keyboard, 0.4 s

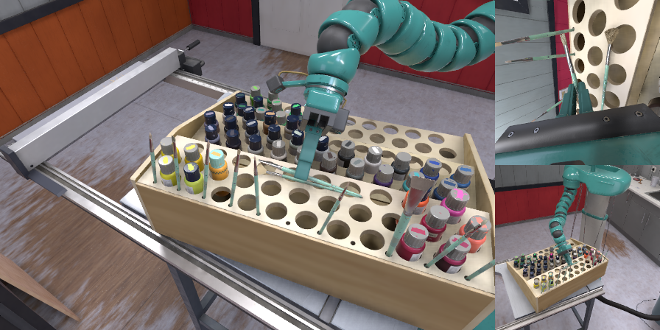R 65 401 381, -31 65 -69, 7 74 67, 7. Camera 609, -4 70 71, 100 6 0

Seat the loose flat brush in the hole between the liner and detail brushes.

> d1 r46 w6 i3 q12 j28 x7
